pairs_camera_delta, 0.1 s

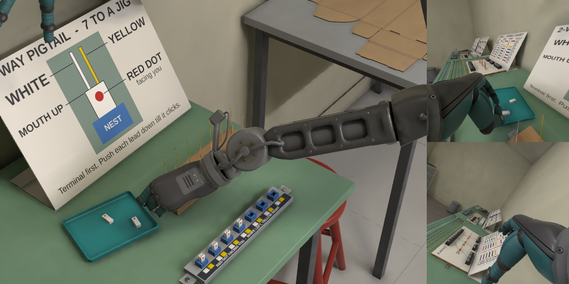R -304 -166 1034, -26 90 35, -61 13 -78, 96, tips 15 -12 123, 21 106 124, 4 106 125, -13 107 122. L -110 108 1220, -45 40 80, 76 -30 58, 0, tips 17 -35 106, 19 -55 108, 7 -45 63, -10 -43 55. Base. Camera 941, -1 -77 -64

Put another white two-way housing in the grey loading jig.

R: position x=+0 y=+0 z=+0 rotation rx=+0.0 ry=+0.0 rz=+0.1 thumb thumb_x=+0 thumb_y=+0 thumb_z=+0 | L: position x=+47 y=-4 z=+3 rotation rx=+10.8 ry=-6.2 rz=+6.8 thumb thumb_x=+1 thumb_y=-7 thumb_z=-3 index index_x=+1 index_y=+6 index_z=-4 middle middle_x=+0 middle_y=+0 middle_z=+0 ring ring_x=+0 ring_y=+0 ring_z=+0 | base forward=+0 left=+0 turn_left=+0.0
